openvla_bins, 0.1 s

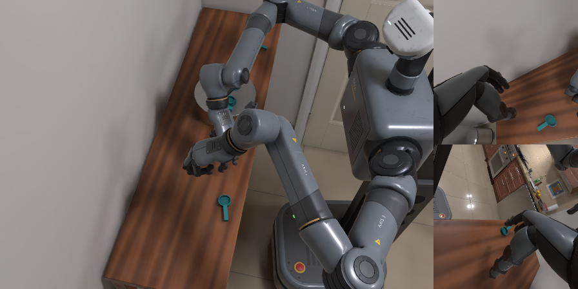R 16 11 1326, -22 66 72, 49 71 -50, 70, tips 17 -12 122, 29 105 124, 6 44 74, -13 40 67. L -21 58 1109, 0 57 82, 100 1 0, 47, tips 17 -15 123, 26 -78 124, 6 -78 124, -13 -41 66. Base. Camera 1209, 0 -56 -83

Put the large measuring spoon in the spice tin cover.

128 146 122 123 134 146 185 128 128 128 128 128 128 128 128 128 128 128 128 128 128 128 128 128 128 125 128 128 128 128 128 128 128 128 128 128 128 128 128 128 128
